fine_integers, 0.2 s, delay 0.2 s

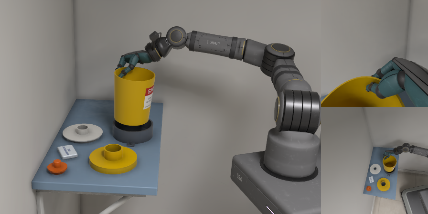R 406 -434 185, 66 43 -61, 50 -86 -7, 0, tips 13 33 104, 18 41 105, 3 44 105. Base. Camera 748 865 652, -32 -86 -39, -94 33 4
40610,-43438,18539,-25060,-6240,-12027,0,1274,3335,10373,1804,4060,10501,300,4392,10491,0,0,0

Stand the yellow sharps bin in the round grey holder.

40723,-43563,17015,-24974,-5912,-11554,0,2398,7764,6650,1298,799,8077,553,2358,9047,0,-1,0
